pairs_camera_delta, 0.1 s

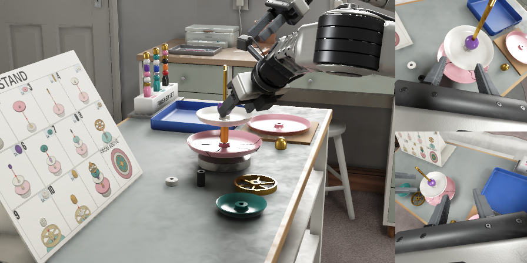R 148 -237 1489, -71 70 -8, -37 -27 89, 46. L 82 -48 1289, -40 42 81, 85 -16 50, 56. Base. Camera 484, 0 -96 -30

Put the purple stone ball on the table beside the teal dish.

R: position x=+0 y=-1 z=+0 | L: position x=-3 y=-23 z=+23 rotation rx=+0.0 ry=+1.4 rz=+0.4 | base forward=+0 left=+0 turn_left=+0.0
